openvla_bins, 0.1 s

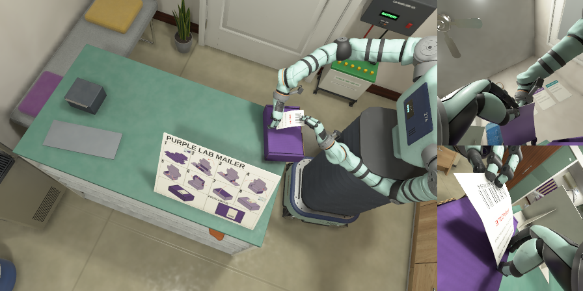R 224 -101 1289, -22 38 90, -15 90 -42, 30, tips 13 18 104, 18 60 106, 4 61 105. L 340 -108 1232, -73 -54 41, 23 37 90, 0, tips 13 -33 103, 18 -41 104, 4 -43 104. Base. Camera 2101, 8 -38 -92

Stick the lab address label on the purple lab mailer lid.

128 125 120 128 128 128 121 128 128 128 128 128 128 128 128 128 128 128 128 128 128 128 0 128 128 128 128 128 128 128 128 128 128 128 128
